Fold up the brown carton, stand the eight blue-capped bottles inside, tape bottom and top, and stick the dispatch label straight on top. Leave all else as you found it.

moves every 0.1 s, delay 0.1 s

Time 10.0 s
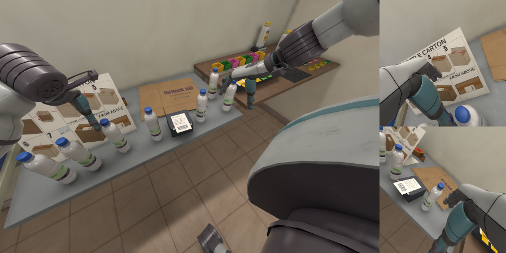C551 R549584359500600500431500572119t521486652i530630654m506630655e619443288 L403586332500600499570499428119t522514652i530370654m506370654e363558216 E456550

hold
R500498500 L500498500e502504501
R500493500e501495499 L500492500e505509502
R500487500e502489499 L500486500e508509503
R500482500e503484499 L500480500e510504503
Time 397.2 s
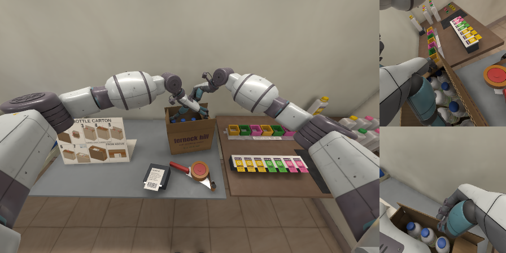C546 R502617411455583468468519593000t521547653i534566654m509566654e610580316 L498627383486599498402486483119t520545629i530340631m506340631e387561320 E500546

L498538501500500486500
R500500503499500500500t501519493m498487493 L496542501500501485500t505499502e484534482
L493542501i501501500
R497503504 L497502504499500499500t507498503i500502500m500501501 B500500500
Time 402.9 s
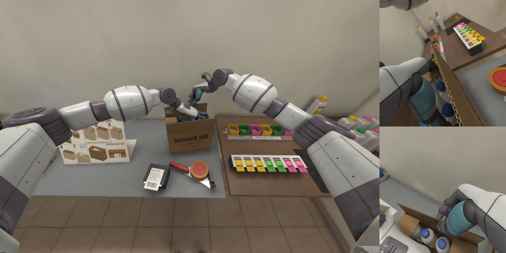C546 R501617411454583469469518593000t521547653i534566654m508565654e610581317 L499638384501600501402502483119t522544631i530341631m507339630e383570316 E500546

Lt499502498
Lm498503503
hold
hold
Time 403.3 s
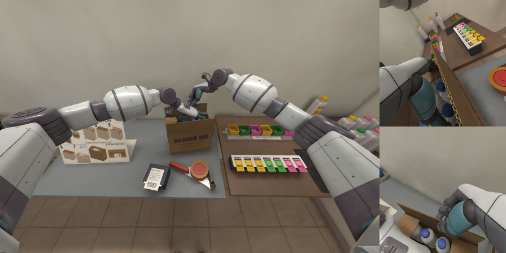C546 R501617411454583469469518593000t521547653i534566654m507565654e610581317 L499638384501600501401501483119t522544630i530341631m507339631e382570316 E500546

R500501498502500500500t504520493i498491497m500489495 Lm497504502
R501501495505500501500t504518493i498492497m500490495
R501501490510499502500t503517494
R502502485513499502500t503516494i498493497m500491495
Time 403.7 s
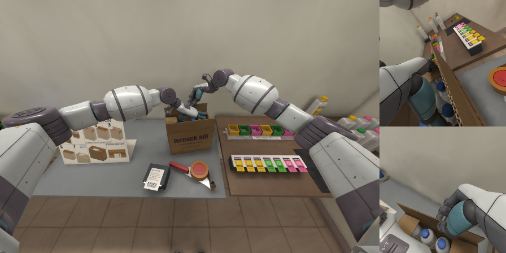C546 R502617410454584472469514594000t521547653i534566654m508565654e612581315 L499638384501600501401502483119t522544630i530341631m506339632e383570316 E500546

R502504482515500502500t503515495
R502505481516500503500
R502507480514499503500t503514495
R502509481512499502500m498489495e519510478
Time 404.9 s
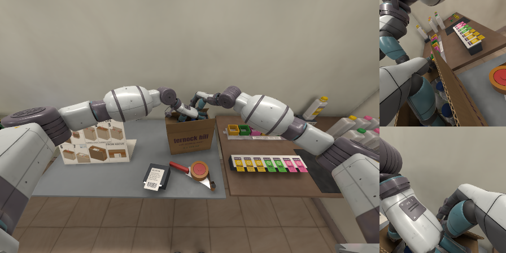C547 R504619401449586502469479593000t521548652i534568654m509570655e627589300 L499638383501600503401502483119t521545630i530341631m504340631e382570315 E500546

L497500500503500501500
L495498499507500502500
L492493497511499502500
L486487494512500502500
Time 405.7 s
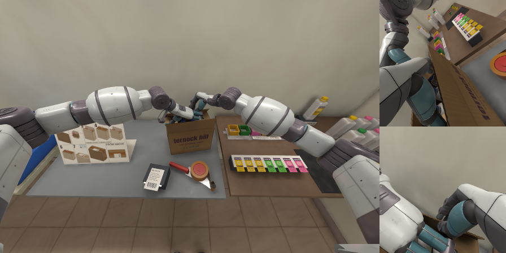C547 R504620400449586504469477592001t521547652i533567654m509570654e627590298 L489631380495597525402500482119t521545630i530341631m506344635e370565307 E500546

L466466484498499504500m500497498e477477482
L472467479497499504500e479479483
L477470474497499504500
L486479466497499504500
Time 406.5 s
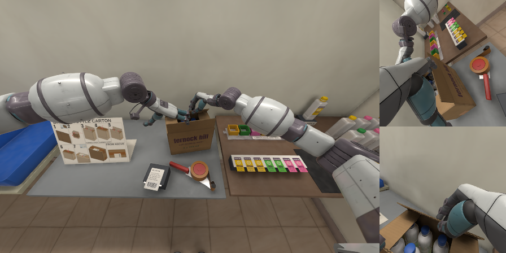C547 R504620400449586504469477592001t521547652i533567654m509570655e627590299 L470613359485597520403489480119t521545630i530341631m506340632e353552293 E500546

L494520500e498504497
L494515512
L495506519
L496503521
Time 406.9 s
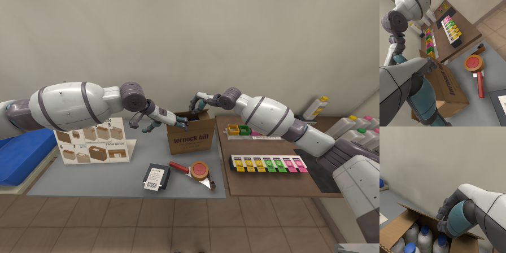C547 R504620400449586504469477592001t521547652i533567654m510570655e627590298 L468620357484597519403487480119t521545630i530341631m506340632e352554291 E500546

L496504522
L495507523m496499500
L495512525498498501500m494498501
L495517525496496501500i498500500m490498502
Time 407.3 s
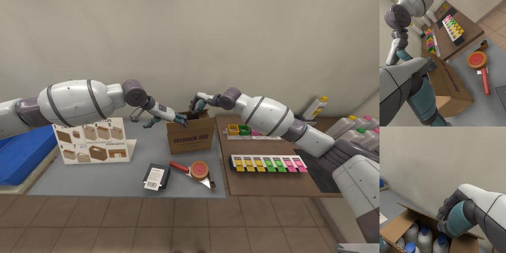C546 R504620401449586504469477592001t521547652i534567654m510570655e627590299 L467621366486597519402489483119t521545630i532341631m516341630e354555294 E500546

L495521525493494502500m486499503
L495524522491492503500i497500500m482501504e514505516
L495527520491491504500i497500500m478504506e515504516
L496529517492489506500i497500500m474507508
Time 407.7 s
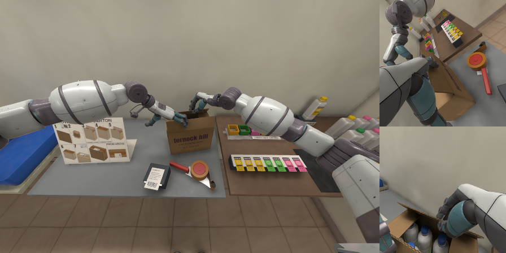C546 R504620402449586504469477592001t521549652i534569655m510572656e627590300 L466626371492599512401493490119t521545630i537340631m524335626e357559297 E500546

L496529515495490508500m470511511
L496527513497491510500m465513512
L495526512m461515514
Lm458518515
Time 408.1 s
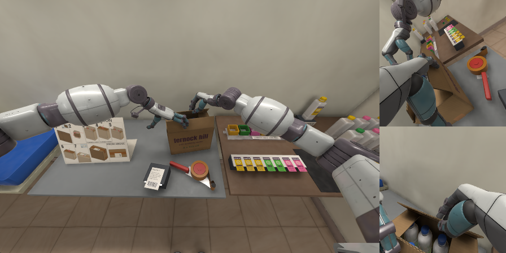C546 R505620402449586504469477592001t521549652i534570655m510572656e627590300 L467631373499600505401500488119t521545630i538343633m531330621e358563298 E500546

Lm455523518
L496521512m453524517
Lm454528519
L496520511m454530520
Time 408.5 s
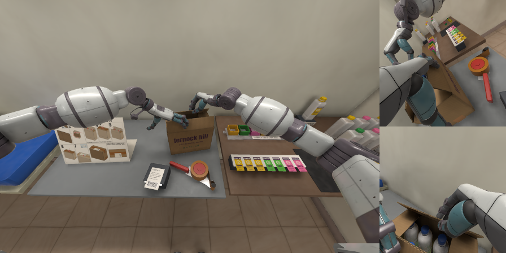C546 R504620402449586504469477592001t521550652i534570655m510572656e627590300 L467631373502600505401502487119t521545630i539343633m532331621e357563297 E500546

L496519509499494518500m454530520
L497517507500494520500m455532520
L498513502501493522500m456535520
L498506497501492522500m457537520
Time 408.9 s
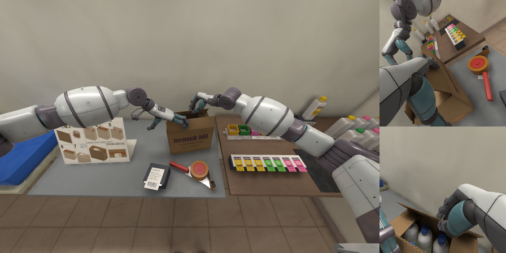C546 R504620401449586504469477592001t521549652i534570655m510572656e627590300 L467631372498600508401499487119t521545630i537346635m530333625e357563296 E500546

L498501494502490521500m460536517
R497504497 L497500492502489520500i497496497m465535514
L496498492502488518500i497499499m471534511
L494497494502488516500i496500499m476533509
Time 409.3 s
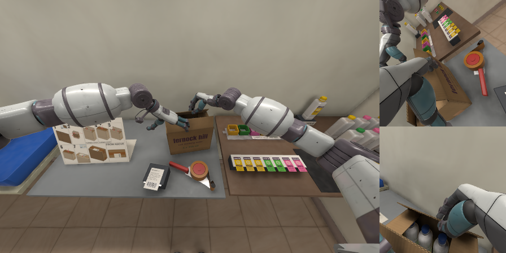C546 R504620401448586504469477592002t521548652i534569655m510572656e626590299 L469627365482597515402484487119t521545630i534341631m509340634e357558298 E500546

L493497498502488512500m480529506
L493499501502489509500m484523504e507489509
L493501503m485517502e506492507
L494502505m488509501
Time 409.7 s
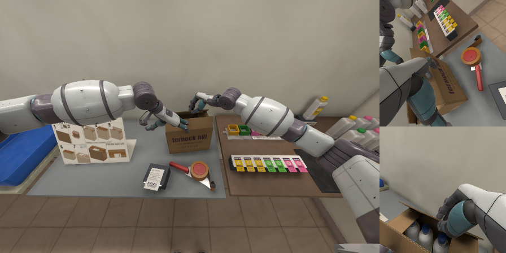C547 R503620400449586504469477592002t522548652i534569655m510572656e627590299 L469625361472594518405475482119t521545630i530341630m497360639e359553300 E500546

Lm490505500
Lm491501499
L495503506m492498499
L496502504m492495499
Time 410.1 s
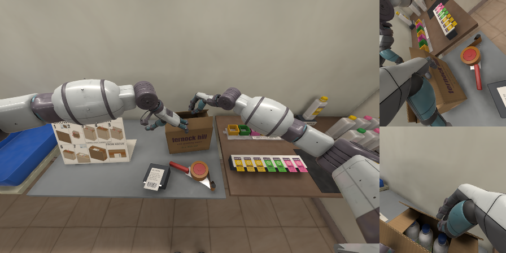C546 R503620400449586504469477592002t522548652i534569655m510572656e627590299 L469624361470594517405473481119t521545630i530341630m496359638e359553300 E500546

L497500501m493491498
L498497496m494490497
L499494493500495499500m495487496
L498492491500497495500m496485494
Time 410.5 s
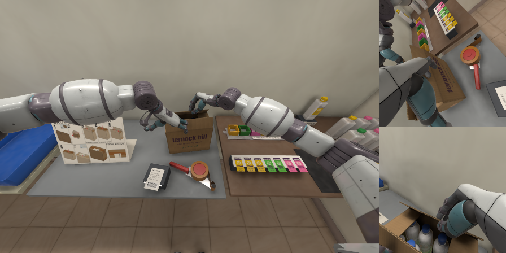C547 R504620400449586504469478592002t522548652i534569655m510571656e627590298 L468623359469594516406473479119t521545630i530341630m495353637e359552300 E500546

L496492490501499492500m499486493
Rt501514495i498491497 L496493491501500492500m503491495
L496496493500500493500m509499499
L498498497500500496500m510502501
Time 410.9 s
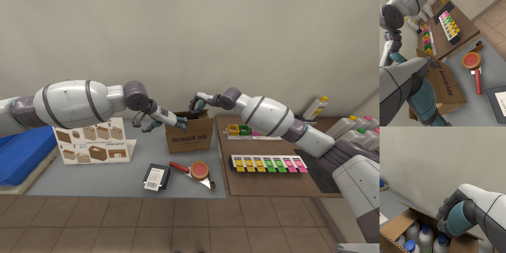C547 R504620400449586503469478592002t522548652i534569655m510571656e627590298 L468620355479596517404483479119t521544630i530341630m495337630e354552293 E500546

Lm509503502
hold
hold
hold
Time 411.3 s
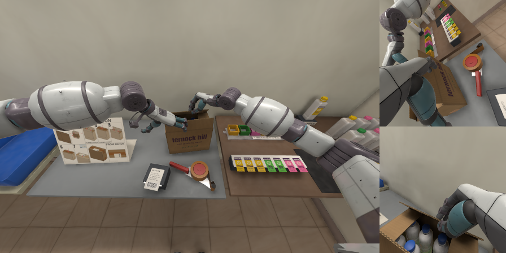C547 R504620400448586503469478592002t522547652i534569655m510571656e627590298 L467620355481597517403485479119t521545630i530341630m506340632e352553291 E500546

hold
L500500498
L500501497
hold
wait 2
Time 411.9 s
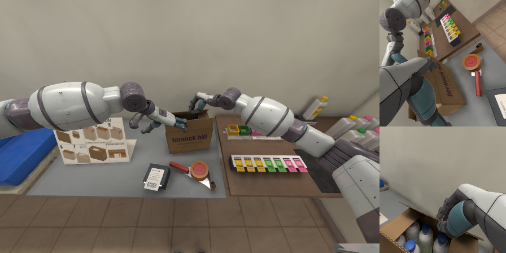C547 R504620400448586503469478592002t522547652i534569655m510571656e627590298 L467620355481597517403485479119t521544630i530341630m506340632e352553291 E500546

L499499503501501500500
L497499508503502500500
L495499514506503500500
L494499517507503500500
L495500517506502500500
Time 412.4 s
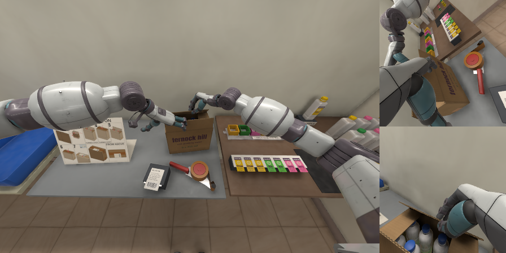C547 R504620400448586503469478592002t522547652i534569655m510571656e627590298 L466620359482596522403486481119t521544630i530341630m506340632e352553290 E500546

L496501517505502500500
L497502518504501500500e502498503
L497502518503500501500
L497503519m496500500
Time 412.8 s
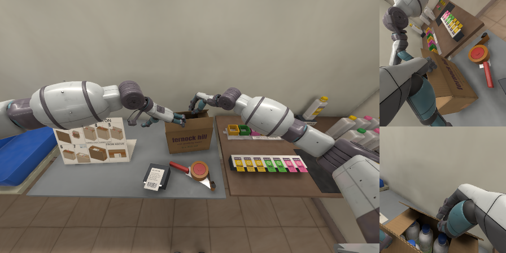C547 R504620400448586503469478592002t522547652i534569655m510571656e627590299 L464620366483594529402487483119t521544630i530341630m510340632e352553291 E500546

L498505519499498500500m495500500
L497506518m490500500
L498505515498496501500m488500501
L499503509499496501500m488500501
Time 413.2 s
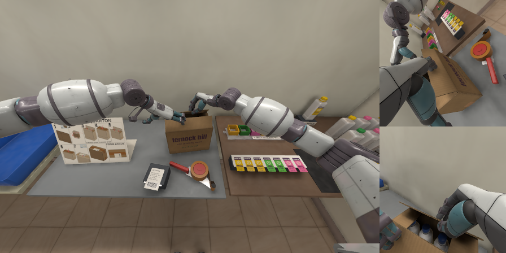C546 R504620400449586504469477592003t521547652i533569655m510571656e627590299 L463622373484594530402488486119t521544630i531341630m513340630e354554293 E500546

Rt500515495i499492497m498488496 L499501504m491501502
Lm492502502
hold
Lm494504503
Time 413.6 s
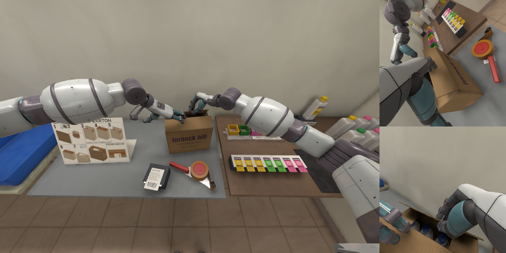C547 R504620400449586504469477592002t521547652i534569655m510571656e627590299 L463622375484594529402488485119t521544630i530341630m505338630e354554294 E500546

L499504503497497501500
L499507504494497500500m496504503
L498512506490497500500m497505503
L498516507488498500500
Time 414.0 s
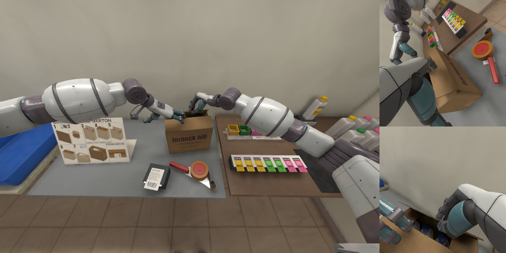C547 R504620400449586504469477592002t521547652i534569655m510571656e627590299 L463623375484595526402488485119t521545630i530341630m502338631e355555295 E500546

L498518505487498500500
L499519502487498501500m500506503
L499518500490499501500
L499516499493500502500m502506503
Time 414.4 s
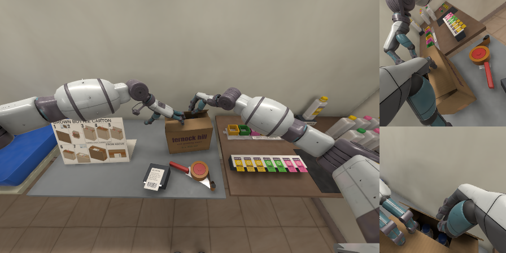C547 R504620400449586504469477592002t521547653i534568655m510571656e627590299 L463629377487599509402488486119t521544630i530341630m499339631e359558299 E500546

L499512499m504505503e506500506
L499509498m505506503
L499506498m506505503
Lm506505504
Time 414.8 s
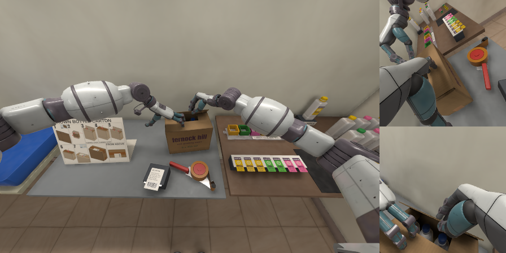C547 R504620400448586504469477592002t521547653i534568655m510571656e627590299 L463633377488599504402489486119t521544630i530341630m499340631e361559300 E500546

Lm507505504
Lm507506504
Lm508506504
Lm509506504
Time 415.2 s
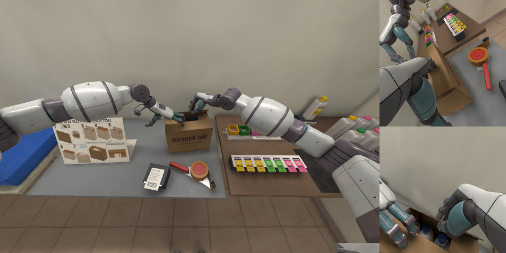C547 R504620400448586504469477592002t521547653i534568655m510571656e627590299 L463633377489599504402490485119t521545630i530341630m502340631e361559300 E500546

L499506496
Lm507506504
L500507497m506506505
L500507497
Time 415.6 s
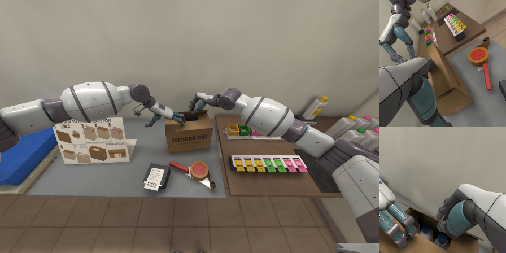C547 R504620400448586504469477592002t521547653i534568655m510571656e627590299 L463633377489599504402490485119t521544630i530341630m507340631e361560300 E500546

Lm504506505
hold
Lm503506504
Rt501512496i498494498m499491497
R500504497499500500500t500504499i499498499m500497499 Lm502506504
R499505498500500500500t500499500i501500500m500501500
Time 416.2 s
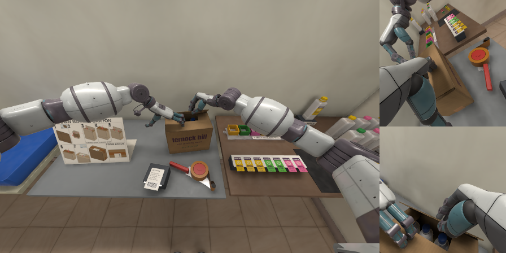C547 R504620400449586504469477592002t521547653i534568655m510571656e627590299 L463633377490599505402491485119t521544630i530341630m508340632e360560300 E500546

R499506499503501500500i501500500 Lm502505504
R499507500505501501500t500499500i500501500m500501500
R499508501505501501500t500499500m500502500
R499508501504501500500t500497500i499503500m500503500 Lm503505504
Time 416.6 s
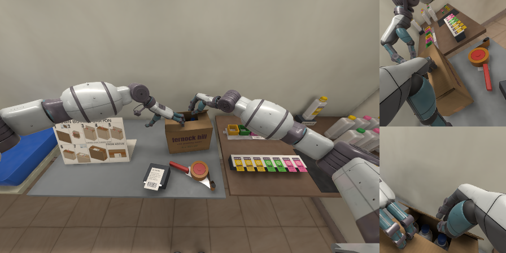C546 R503621401448585509470472591005t521546653i535570655m510573656e627593297 L463633377490599505402490485119t521544630i530341630m506341632e360560300 E500546

R499507499502501500500t500493500i500508500m499508500
R500506497t500490500i500511499m499510499
R501505495499500500500t500488500i500515498m499512498
R501505494498500499500t500488500i499514498m499513498
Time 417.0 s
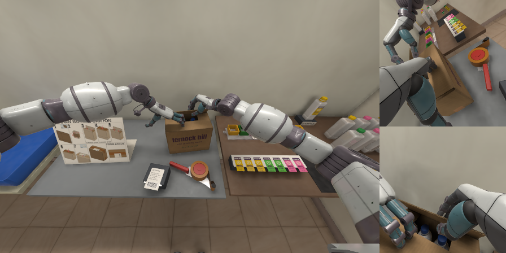C546 R503622400447584513472468591021t521539653i534580655m509581655e627595295 L463633377490599505402490485119t521544630i530341630m506340632e360560300 E500546

R501505493496500499500i498511498m499510498 Lm502505503
R501506492495500499500i498506499
R502507491495500499500i499501501m500501500 Lm502504503
R502508491495500499500i500497501m500497500
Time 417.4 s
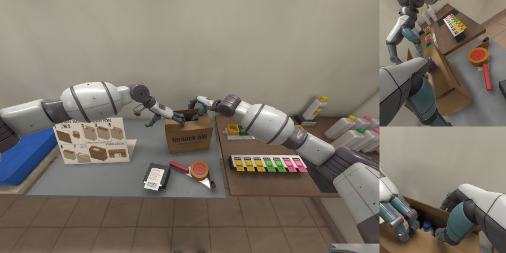C546 R504623397448585509472472592048t521528653i533597653m508596653e628595294 L463633377489599505402490485119t521544630i530341630m506340632e361560300 E500546

R502511492493500499500i500495501m500494500
R501514493491500499500i500493500m500491500
R501518495489500498500i500493500m500489500
R500522496487499497500m500487500 L500507498498501504500
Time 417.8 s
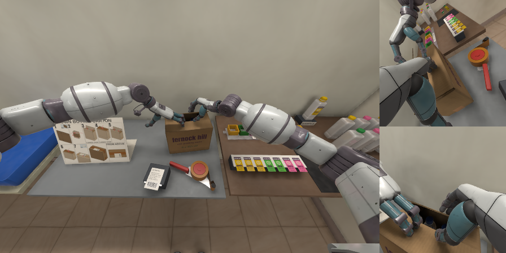C546 R505625395448586503472479594048t521527653i533593654m509599654e629594295 L463633377489599505402490485119t521544630i530341630m506340632e361560300 E500546

R500520498489499498500i501498501m499486500
R499514500492500499500m499486500
R499513499494500499500t501507499i500497500m499495499 Lm503504503
Rt501519496i499491498m499493497
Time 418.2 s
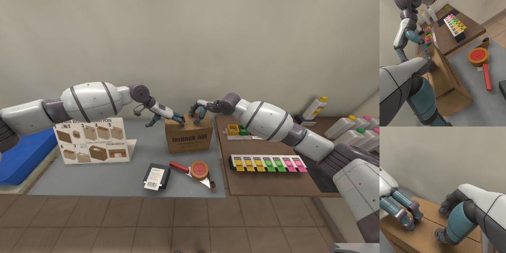C546 R505629394450586493471491595041t521528653i534589655m510590655e627593297 L463633377490599505402490485119t521544630i530341630m505340632e361560300 E500546

Rt502522495i499489497m499492497
Rt499492502i501503501m499498502
Ri501508502 Lm504504503
Rm498499503 L499505499
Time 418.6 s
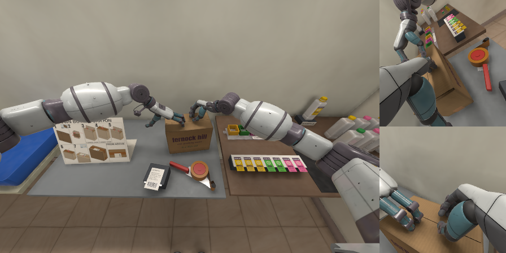C546 R505629394450586492471492595021t523543650i533581653m510589652e627593298 L463633377490599505402491485119t521544630i530341630m505340632e361560300 E500546

R500511498t499492501m498498503 L499502499
Rt499493501 L500493499m504504503
Rt499494501 L500482499
Rt499494501m498497502 L501470500m499500500
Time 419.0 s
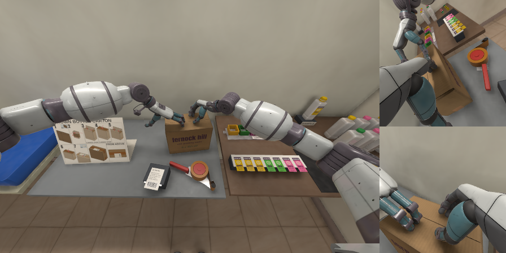C546 R505629393450586492471492595039t522530653i534588655m510589654e627593297 L463632377488599504402489485119t521545630i530341630m508342634e361559301 E500546

L500466501m497497498e500482503
Rt498495500 L500474501
Rt498495500 L500483501m498498498
L500493501
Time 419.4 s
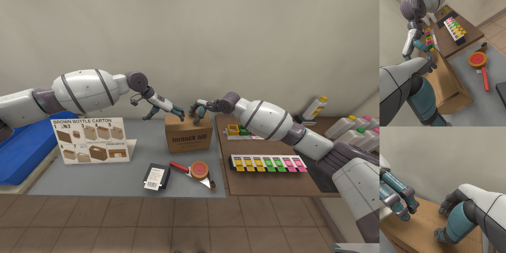C546 R505629394450586492471492595040t522529653i534588655m509589655e627592298 L463619377486599504402487486119t521545630i530341630m507341633e360553301 E500546

hold
Rt497495501
hold
hold
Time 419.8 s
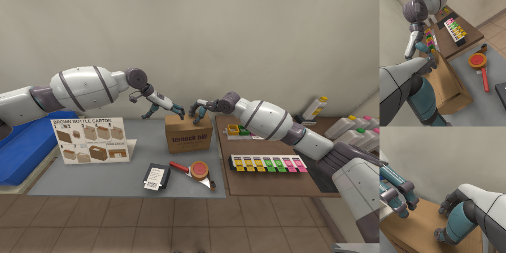C546 R505629394450586492471492595040t522528653i534588655m509589655e627592298 L463617377486599503402486486119t521544630i530341630m506340632e360552301 E500546

hold
Rt497494500m500498500 L500501502
Rt496494500 L500502504
hold
hold
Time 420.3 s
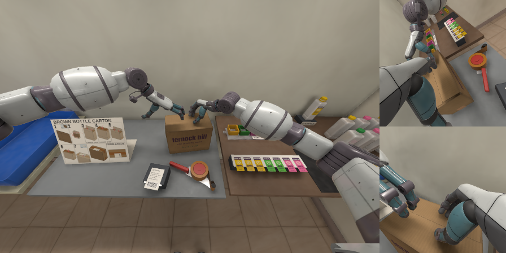C546 R505629394450586492471492595040t522528653i534588655m509589655e627592298 L463617377486599503402486486119t521544630i530341630m506340632e361552302 E500546

hold
Li500500501
Rt495495501 Lt500497504i500504506m500502502
Rm499497501 Lt502489511i502510512m501509509
Lt502480517i503522519m503519517
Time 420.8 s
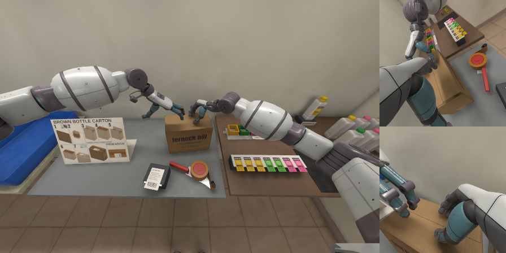C546 R505629394450586492471493595040t522528653i534588655m509589654e627592298 L463617377486599503402486486119t521543632i530343634m506342633e361553302 E500546

Lt500477516i503522516m503521517
Lt500481510m502514511
Lt499488505i500510505m501512507
Li500505502
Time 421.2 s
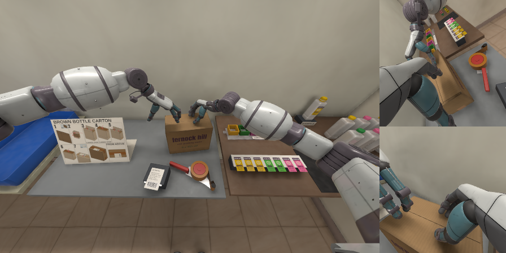C546 R505629394450586492471493595040t522528654i534588655m509588655e627592298 L463617377486599503402486486119t522517651i534366652m509363652e361553302 E500546

hold
L501501500t500496501i500503501m500504500
Rt495494500 L502504494499498500500t500494501i500506501m500506499
L503507487499496499500t500491501i500508501m500509500
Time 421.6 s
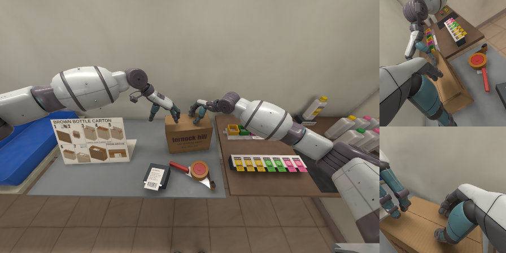C546 R505629394450586492471493595040t522528654i534588655m509588655e627592298 L463618377486599503402486486119t521511653i533372654m509371655e361553302 E500546

L504512476499493498500t500490500i500509500m500510500
L506516466499491497500t500490500i500509500m500510500e484504482
Rt495495500 L507520459498488496500t500490500i500510500m500510500e482505479
Re500500501 L509522456497487495500t500490500i500510500m500511500e483508478
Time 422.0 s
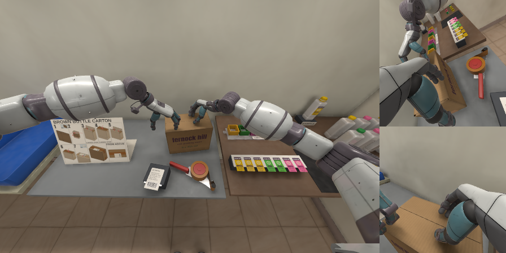C546 R505629393450586492471492595041t522527653i534588655m509588655e627592298 L465623364489599500404489475094t522499653i533384655m509384654e356554296 E500546

Rm498498500 L510524458497486495500t500489500i500510500m500511500
Rt495496500 L510525461497485495500t500489500i500510500m500511500
L510528466497484495500t500489500i500511500m500511500
L511528471497483494500t500490500i500511500m500511500
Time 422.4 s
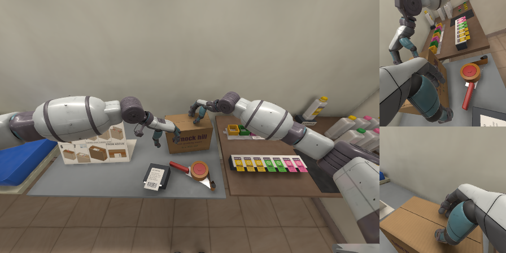C546 R505628393450586492471492595041t520527653i534588655m508589654e628592298 L470633346496600494411494454067t522485653i533398655m509398654e350558287 E500546

L512528476497483494500t500491500i500505500m500505500
Rm500497501 L512528479497483495500t500498500i500505500m500505500
Rm500496501 L512528484497483495500t500498500i500504500m500504500
L512528488497483494500t500500499i500502500m500501500
